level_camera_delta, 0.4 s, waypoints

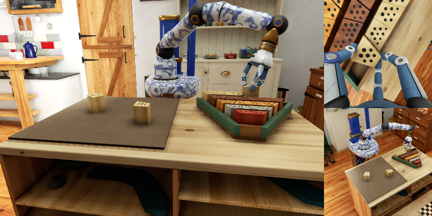R 354 182 826, -35 93 -9, 23 18 96, 40, tips 0 -58 146, 10 7 147, -11 7 147. Base. Camera 285, -1 30 95, 100 2 0

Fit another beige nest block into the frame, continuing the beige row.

R498507498505500499485t500520499i498487496m501488496 B500500500
